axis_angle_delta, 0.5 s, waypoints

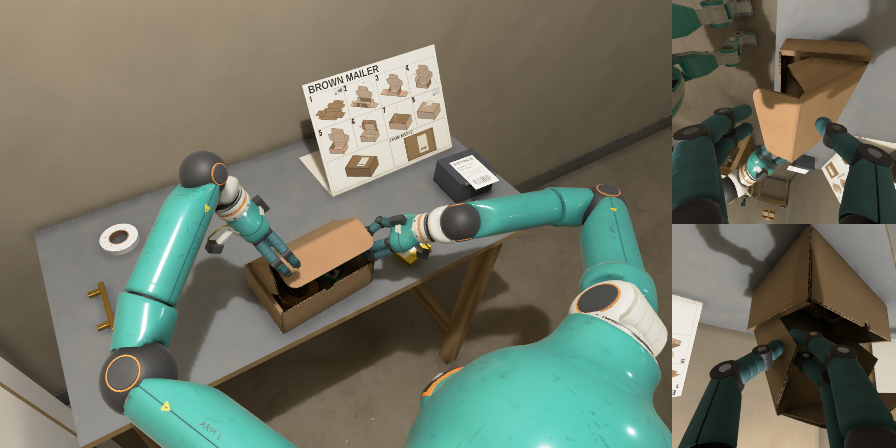R 537 -129 121, 69 43 -58, -60 79 -11, 0, tips 0 -9 144, 12 13 148, -12 5 145. L 533 74 222, -17 -39 -91, 99 -5 -16, 70, tips 0 44 145, 12 -43 146, -12 -43 147. Base. Camera 4 329 930, 55 -40 -74, -58 -82 1

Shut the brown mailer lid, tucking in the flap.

right position: 0.0 -0.1 -0.4; rotation: -0.56 0.69 0.46 0.7; gripper: 0.0; thumb: 0.0 0.3 -0.1; index: 0.0 -1.4 -0.6; middle: 0.0 -0.4 -0.2
left position: 1.2 -6.7 -3.4; rotation: -0.01 -0.64 0.77 0.5; thumb: 0.0 0.0 0.0; index: 0.0 0.0 0.0; middle: 0.0 0.0 0.0
base: 0.0 0.0 0.0
